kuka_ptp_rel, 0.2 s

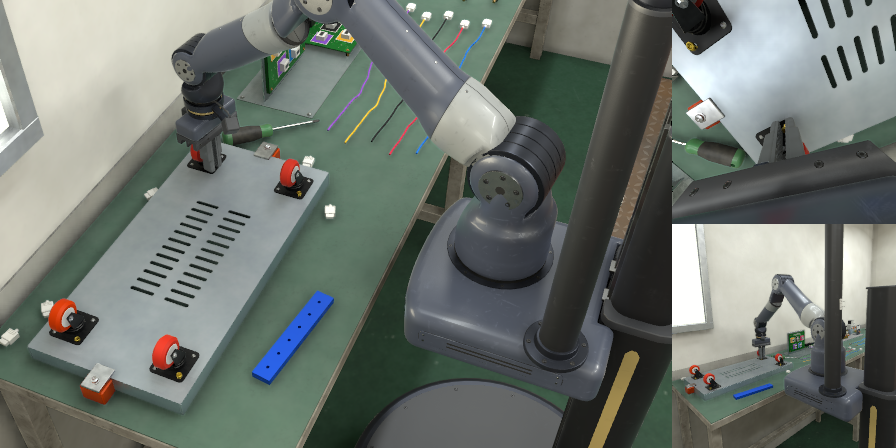R joints 8 60 65 0 55 4, 616 -73 24, 0 0 -100, 21 98 0, 8. Torso joints 582. Base. Camera -57 944 1049, 27 -66 -70, -92 -39 0

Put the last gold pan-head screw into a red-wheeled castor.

PTP_REL {A1 0.07, A2 0.60, A3 -0.19, A4 0.00, A5 -0.40, A6 -0.07}
GRIP(0.0)
